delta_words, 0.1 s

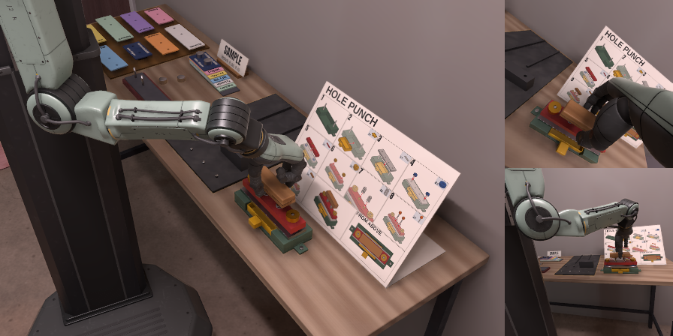R 43 816 900, -2 100 1, 83 1 56, 50, tips 20 21 149, 31 90 150, 8 91 150, -13 49 77. Base. Camera 921, 0 65 76, 100 0 0

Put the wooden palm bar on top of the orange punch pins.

R up 6 close 1t500500500i500500500m500500500r500500501 B500500500
